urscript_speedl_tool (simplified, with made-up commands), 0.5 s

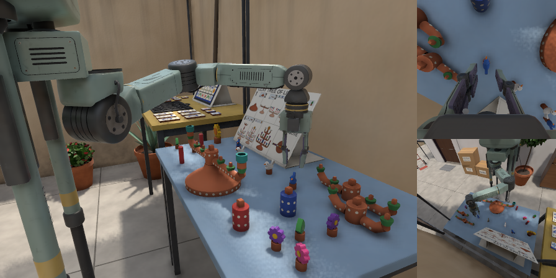R 247 308 760, -1 100 0, -89 -1 45, 38. Base. Camera 408, -1 29 96, 100 5 0

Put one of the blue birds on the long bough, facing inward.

speedl(in_tool([0.000, 0.000, 0.029, 0.00, 0.00, 0.00]), a=5)
rq_move(175)
set_base([0.000, 0.000, 0.000])
